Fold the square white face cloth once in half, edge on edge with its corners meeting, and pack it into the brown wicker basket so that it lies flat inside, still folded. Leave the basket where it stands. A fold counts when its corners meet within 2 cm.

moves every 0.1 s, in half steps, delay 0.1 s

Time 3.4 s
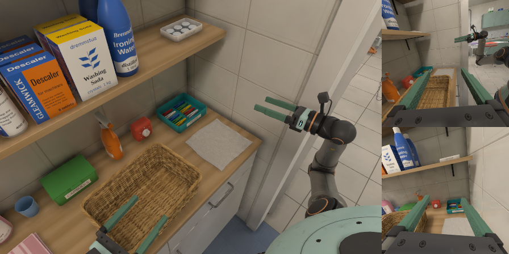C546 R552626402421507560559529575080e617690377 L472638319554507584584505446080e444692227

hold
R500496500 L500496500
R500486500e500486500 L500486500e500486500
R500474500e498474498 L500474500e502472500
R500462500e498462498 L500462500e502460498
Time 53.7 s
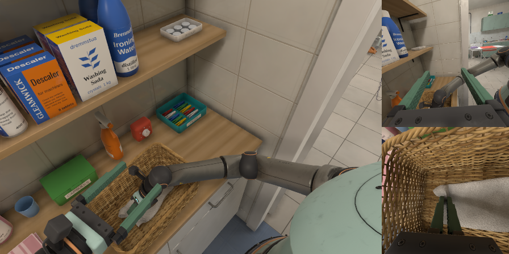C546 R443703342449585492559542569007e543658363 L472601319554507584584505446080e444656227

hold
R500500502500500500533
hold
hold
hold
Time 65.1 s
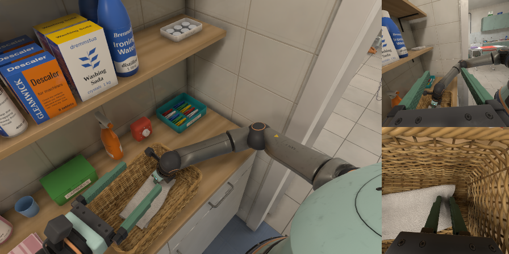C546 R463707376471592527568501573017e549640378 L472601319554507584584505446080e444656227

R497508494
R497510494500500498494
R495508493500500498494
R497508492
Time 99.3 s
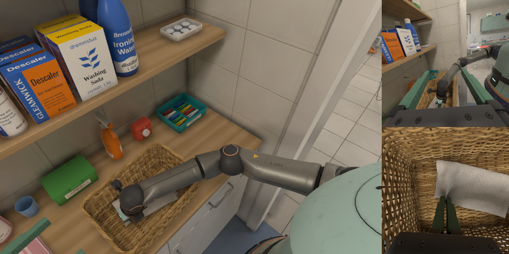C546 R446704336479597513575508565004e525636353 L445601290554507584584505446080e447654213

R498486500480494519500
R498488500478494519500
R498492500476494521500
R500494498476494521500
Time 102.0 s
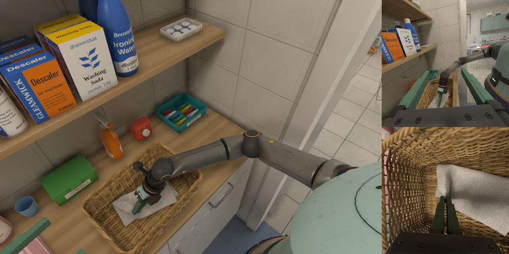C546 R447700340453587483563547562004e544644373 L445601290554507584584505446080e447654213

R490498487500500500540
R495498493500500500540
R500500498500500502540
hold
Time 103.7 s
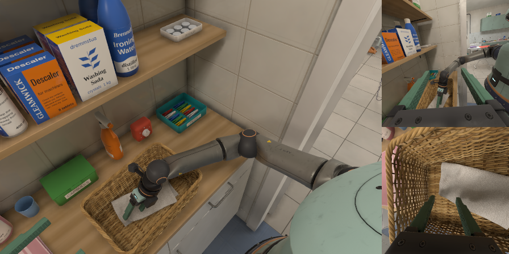C546 R447697338456589485564543564054e541641371 L445601290554507584584505446080e447654213

hold
R511500505502500496496
R523502509503500490484
R536502516502498486500
R549504520502498482485
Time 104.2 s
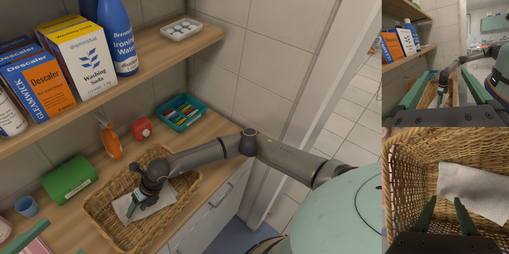C546 R449697339459590486566540564041e541640372 L445601290554507584584505446080e447654213

R555504526503498477500
R555504526503496475486
R555504524501498476500
R557508523501500476492
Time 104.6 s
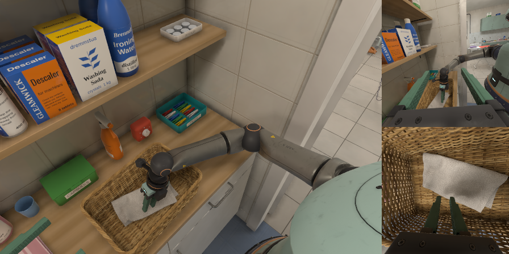C546 R460698344474596488569528567017e544638375 L445601290554507584584505446080e447654213

R557516521501500474500
R557522521500502470500
R557524521498502468500
R554522518496502470492
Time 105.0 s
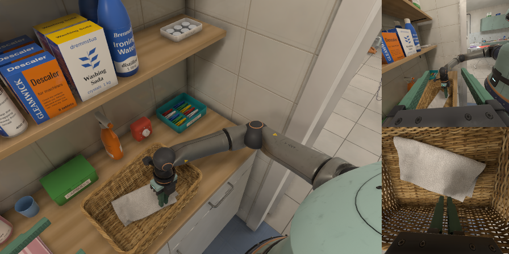C546 R473701349493599488574513566008e546637376 L445601290554507584584505446080e447654213

R544520515499502476500
R529514511500502484500
R515506504499502492500
hold
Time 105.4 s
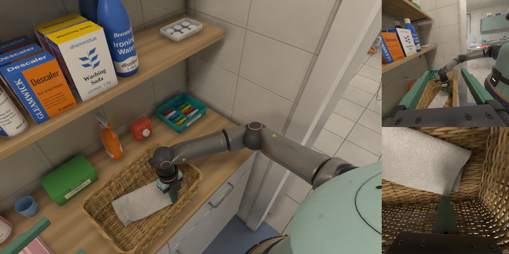C546 R482705352510599487576501565000e546638376 L445601290554507584584505446080e447654213

hold
hold
R500504500
R500508500
R500512502
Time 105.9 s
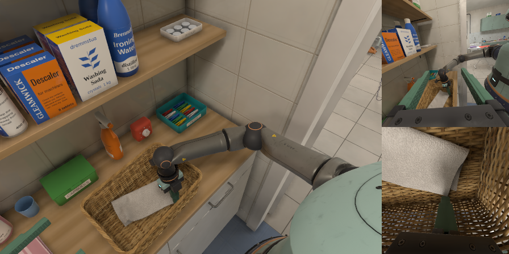C546 R483706353511598487576500565000e546638376 L445601290554507584584505446080e447654213

R500514502
R500512502
R500510502
R502508504
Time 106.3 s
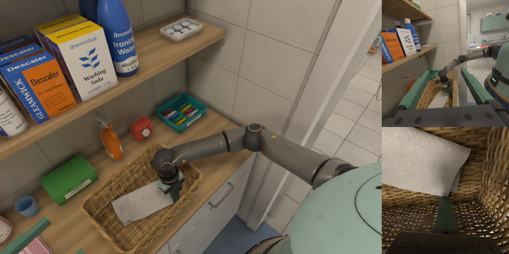C546 R483708353511599487576500565000e546639376 L445601290554507584584505446080e447654213

R503506508
R504506514502500500500
R504506518
R504506518
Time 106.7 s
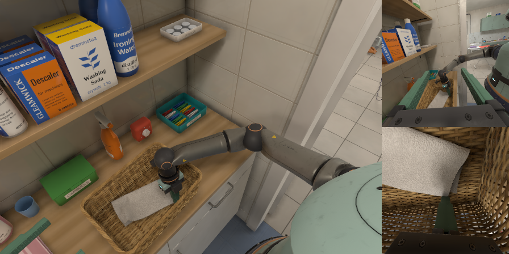C546 R483708354510599487576501565000e546639376 L445601290554507584584505446080e447654213

R504506518
R504506518502500500500
R504506518
R504506516
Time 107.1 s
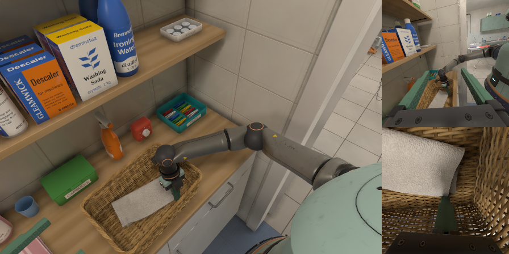C546 R483708357510599488576501565000e547639377 L445601290554507584584505446080e447654213

R504506514
hold
hold
hold
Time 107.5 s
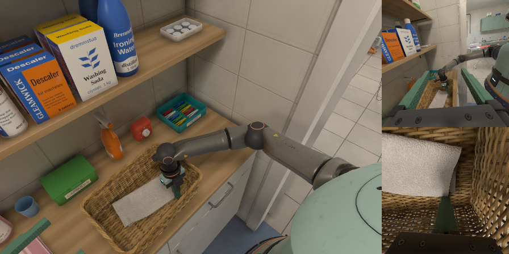C546 R483708359510599488576500565000e548639377 L445601290554507584584505446080e447654213

R502496504502500500500
R501486506
R493474511506500503500
R486468518513500505500
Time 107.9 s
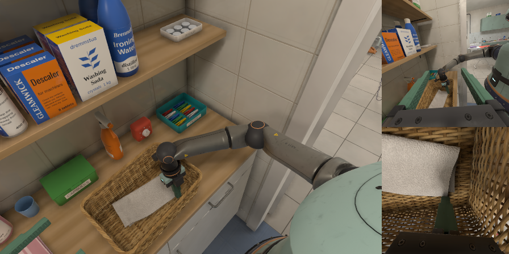C546 R484707360510599489576500565000e548638378 L445601290554507584584505446080e447654213

R476470531521500508500
R465474541527498509500
R461476547531498508500
R463478545531498508500
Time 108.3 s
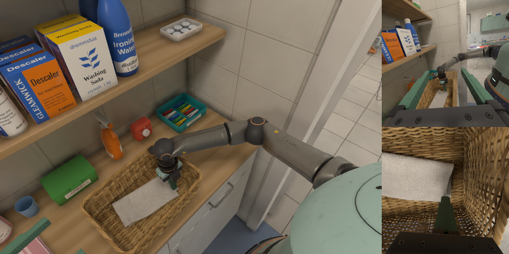C546 R478701366505600503575494566000e546633377 L445601290554507584584505446080e447654213

R472484536525498507500
R481488524517498506500
R490494515508500503500
hold
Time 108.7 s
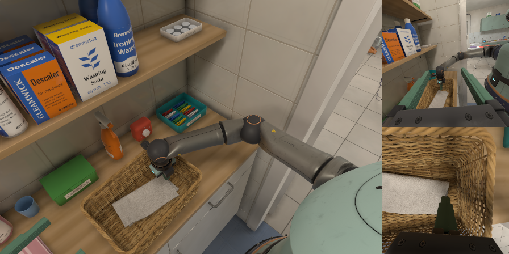C546 R472697374499598521575487565000e542629375 L445601290554507584584505446080e447654213

hold
hold
hold
R497506504507500505500
R491510511516500512500
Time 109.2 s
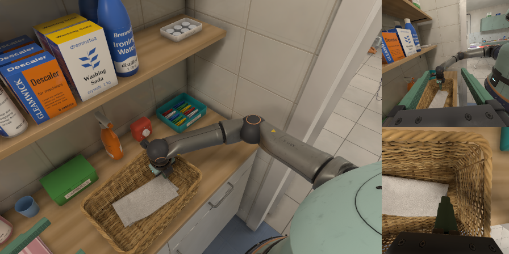C546 R471697374499597523575486564000e542629375 L445601290554507584584505446080e447654213

R488514518522500517500
R486516520524500519500
R484516518520500516500
R486516518511498511500
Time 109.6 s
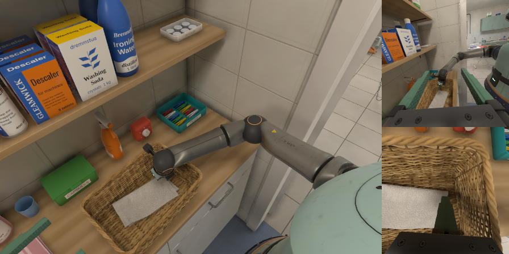C546 R469701378487592538577486562000e544631377 L445601290554507584584505446080e447654213

R488514516505498505500
R491512513502500502500
R491508509
R491508511
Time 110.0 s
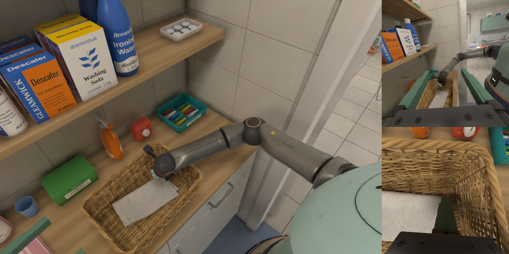C546 R466703381483590541577486562000e544632376 L445601290554507584584505446080e447654213

R491508509
R493508509
R493508509
R495510507
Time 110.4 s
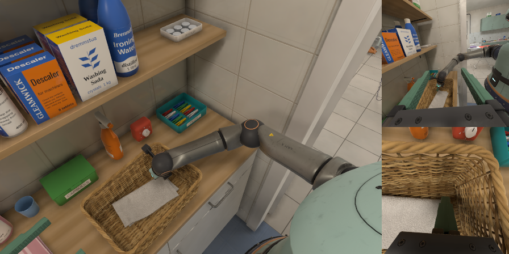C546 R465705383483590541577486562000e543633375 L445601290554507584584505446080e447654213

R495508505
R497506504
R498504502
hold
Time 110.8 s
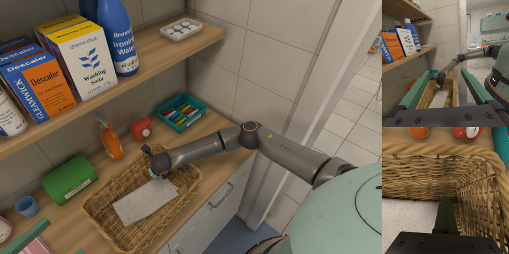C546 R464707384483590541577486562000e542634374 L445601290554507584584505446080e447654213

hold
hold
R500490500498500498500
R500478498496496497510
R501470494493492493506
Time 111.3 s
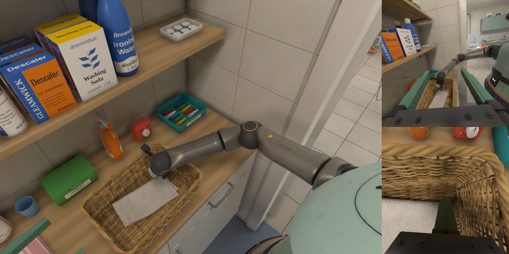C546 R464705384484590540577486562000e542634374 L445601290554507584584505446080e447654213

R507470487491488491509
R512478480488480487500
R517488474488474485504
R519494472488472483500
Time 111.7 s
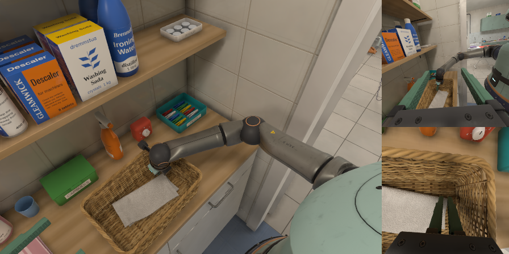C546 R465700381487594532568485572010e543631375 L445601290554507584584505446080e447654213

R521496471488472481510
R521496471486472484500
R523496471486472484505
R523496473488472483500
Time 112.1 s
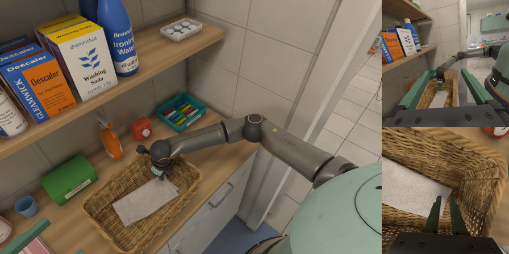C546 R470699375493598521549485586024e544629377 L445601290554507584584505446080e447654213

R521496473488472483505
R521498475488472483500
R521500477488472481503
R522508481490472481500
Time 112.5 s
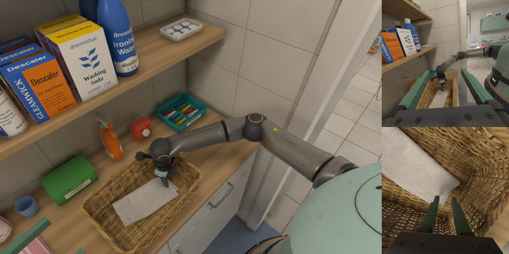C546 R475698369501599512527488596033e544629377 L445601290554507584584505446080e447654213

R522516485490472481503
R523520489489472479500
R521520491491474479503
R523520491491474479500
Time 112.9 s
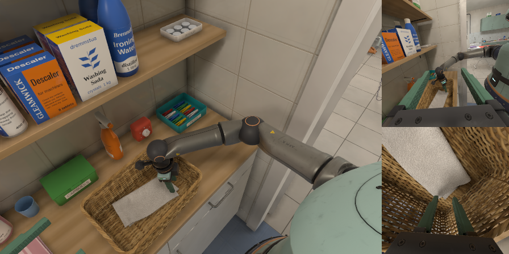C546 R480702366514599506505493600039e542630375 L445601290554507584584505446080e447654213

R521518491492474481500
R517514494494478485500
R514510496497486488500
R506506497497494494500
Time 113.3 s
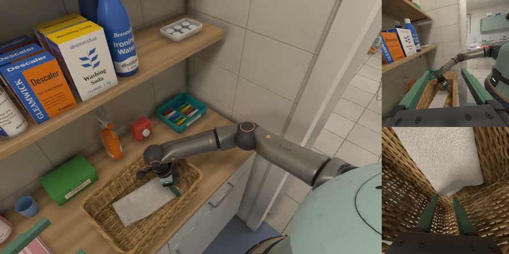C546 R484705365526596505487499599039e538632371 L445601290554507584584505446080e447654213

hold
hold
hold
R496502502500496500497
R494506503500492500496
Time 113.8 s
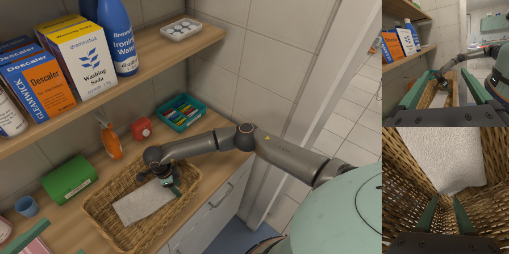C546 R484706364527596504485500599039e538633371 L445601290554507584584505446080e447654213

R494512503500492500500
R496512500500494500500
R498510500
R498508500
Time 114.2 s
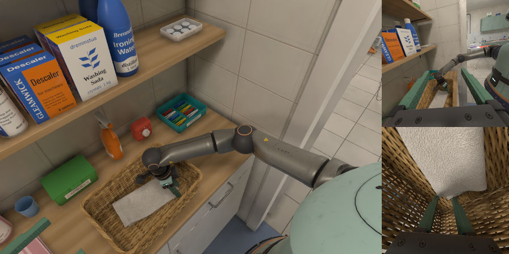C546 R483708365527596505480500598035e537634369 L445601290554507584584505446080e447654213

hold
hold
R500502500500500500493
hold
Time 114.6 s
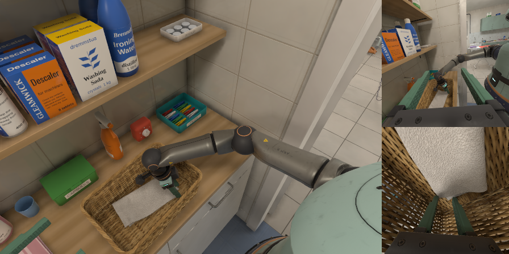C546 R483708365527596506480500598035e536634369 L445601290554507584584505446080e447654213

hold
hold
R502504500500500502497
hold
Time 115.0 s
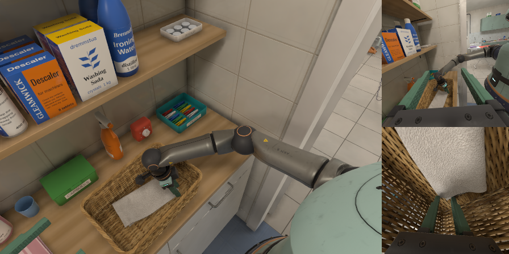C546 R483708365527596506480500598026e536634369 L445601290554507584584505446080e447654213

hold
hold
R500502502500500498494
hold
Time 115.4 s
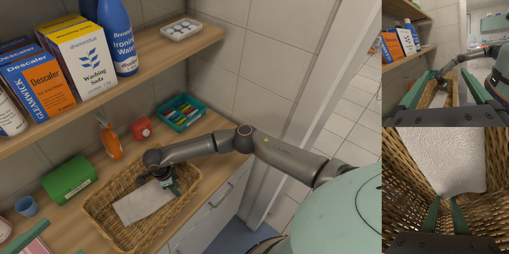C546 R483708365526596506480500598021e537634369 L445601290554507584584505446080e447654213

hold
hold
R502502500500500500496
hold
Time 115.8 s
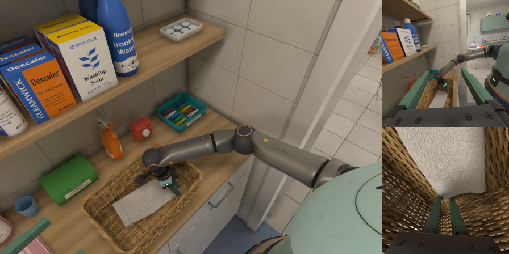C546 R483708365527596506480500598016e536634369 L445601290554507584584505446080e447654213

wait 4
R500498500
R500492500
R500482500
R500478500
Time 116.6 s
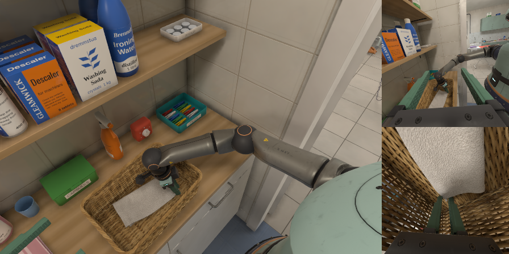C546 R483708365527596506480500598016e537634369 L445601290554507584584505446080e447654213

R500480500
R500486500
R500492500
hold
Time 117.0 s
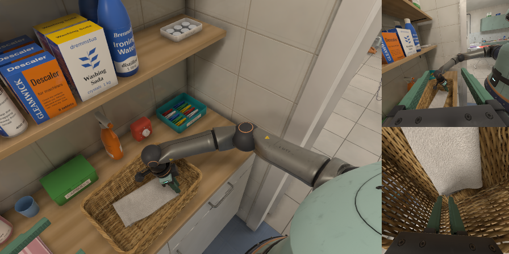C546 R483704365527596506480500598016e537631370 L445601290554507584584505446080e447654213

hold
R498500502500494500504
R497500504502486500509
R495500509502476502500
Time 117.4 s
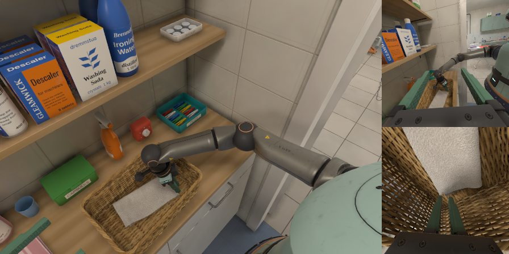C546 R483703365527596506478500598017e537631370 L445601290554507584584505446080e447654213

R493500511502468502506
R491498513502464502500
R491498511502464502505
R491500511502464500500
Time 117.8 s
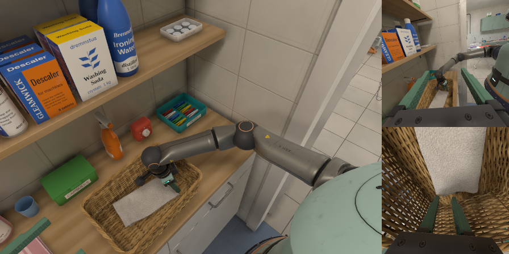C546 R482703367524596513457498590031e537630370 L445601290554507584584505446080e447654213

R491500511502464500505
R491500511502464502500
R491500511502464502505
R491500511502464502500
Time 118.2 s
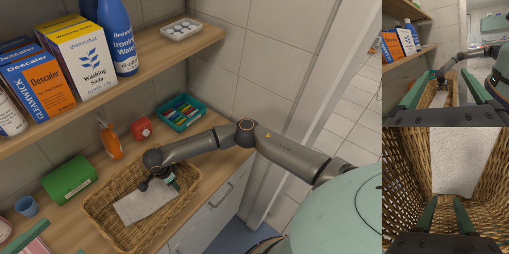C546 R480703369518596521434496575041e538629371 L445601290554507584584505446080e447654213

R491500509502466502503
R493500509502474500500
R495500507502482500500
R498500504500490500500
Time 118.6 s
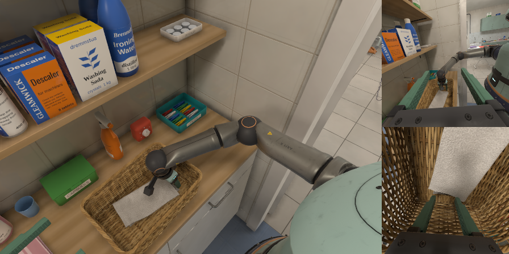C546 R478703371511596526418494557049e539628373 L445601290554507584584505446080e447654213

hold
hold
hold
R498508500
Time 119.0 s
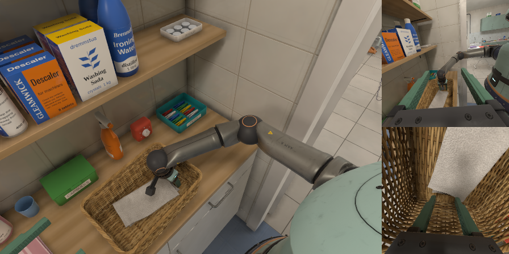C546 R478703372510596526416494553049e540628373 L445601290554507584584505446080e447654213

R498516500
R498522500
R498520500
R500514500
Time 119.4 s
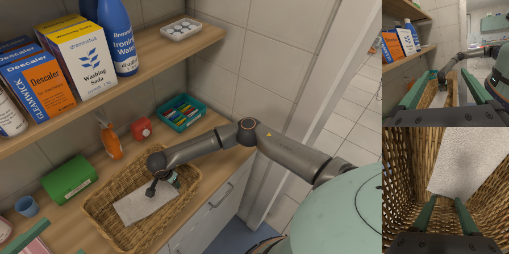C546 R477707372510596526416494554049e539629373 L445601290554507584584505446080e447654213

R500510500
hold
R500504500500500500505
R498504502500502500500
